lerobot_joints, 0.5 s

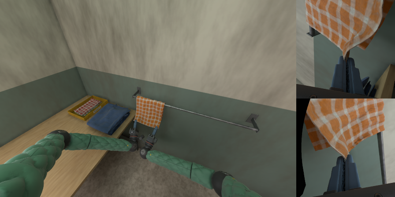R joints 35 15 -82 81 -80 -98 17, 741 26 96, 82 -33 47, -46 11 88, 2. L joints 50 38 -102 87 -72 -89 50, 800 217 86, 88 4 47, 47 -12 -87, 2. Torso joints 844. Base. Head 8 35. Camera 151 15 820, 81 11 -58, 14 -99 0
{"right_j1.pos": 34.6, "right_j2.pos": 14.7, "right_j3.pos": -82.1, "right_j4.pos": 81.0, "right_j5.pos": -79.6, "right_j6.pos": -98.4, "right_j7.pos": 16.6, "right_grip.pos": 2, "left_j1.pos": 49.9, "left_j2.pos": 38.2, "left_j3.pos": -102.1, "left_j4.pos": 86.6, "left_j5.pos": -72.1, "left_j6.pos": -89.3, "left_j7.pos": 49.7, "left_grip.pos": 2, "t1.pos": 844.4, "forward.pos": 0.0, "left.pos": 0.0, "turn_left.pos": 0.0, "pan.pos": 7.9, "tilt.pos": 35.0}

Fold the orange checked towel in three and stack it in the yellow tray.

{"right_j1.pos": 33.3, "right_j2.pos": 21.6, "right_j3.pos": -81.4, "right_j4.pos": 102.2, "right_j5.pos": -71.5, "right_j6.pos": -94.4, "right_j7.pos": 4.3, "right_grip.pos": 5, "left_j1.pos": 50.9, "left_j2.pos": 46.9, "left_j3.pos": -102.0, "left_j4.pos": 106.7, "left_j5.pos": -64.3, "left_j6.pos": -89.3, "left_j7.pos": 34.7, "left_grip.pos": 0, "t1.pos": 844.7, "forward.pos": 0.0, "left.pos": 0.1, "turn_left.pos": 0.0, "pan.pos": 7.8, "tilt.pos": 35.0}
